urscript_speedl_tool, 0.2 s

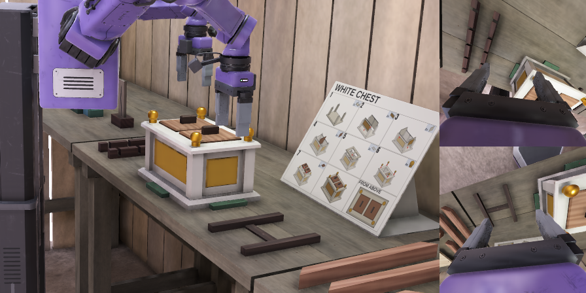R 44 365 1560, 0 100 0, -41 0 91, 94. L -57 356 2072, 1 100 -1, 70 -1 -71, 94. Base. Camera 1417, 1 26 97, 100 -5 0

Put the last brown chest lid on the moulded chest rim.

speedl(in_tool([0.000, 0.000, 0.000, 0.00, 0.00, 0.00]), a=5) # right
rq_move(0) # right
speedl(in_tool([0.082, -0.073, 0.023, 0.02, -0.01, -0.17]), a=5) # left
rq_move(1) # left
set_base([0.000, 0.000, 0.00])
